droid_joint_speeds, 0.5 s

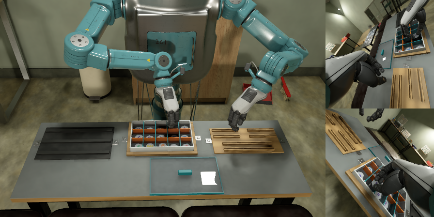R joints 94 20 -107 121 36 -81 99, 434 -11 44, 1 0 -100, 98 22 1, 9, tips 16 36 123, 23 59 125, 7 61 124. L joints 60 48 -42 106 73 -74 -7, 528 202 118, 0 0 -100, -64 77 0, 12, tips 13 -33 124, 21 -61 125, 4 -61 125. Torso joints 254. Base. Camera 1209 -75 784, -75 3 -66, 3 100 1

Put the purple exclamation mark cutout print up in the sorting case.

[-0.01, -0.03, 0.00, -0.02, 0.00, 0.00, 0.00, 1.00, 0.000, 0.000, 0.000, 0.000, 0.000, 0.000, 0.000, 0.000, 0.000, 0.00, 0.00, 0.00, 0.00, 0.00, 0.00, 0.00, 0.83, 0.004, 0.006, 0.001, 0.000, -0.005, 0.000, -0.001, -0.006, -0.001, 0.000, 0.000, 0.000, 0.000]
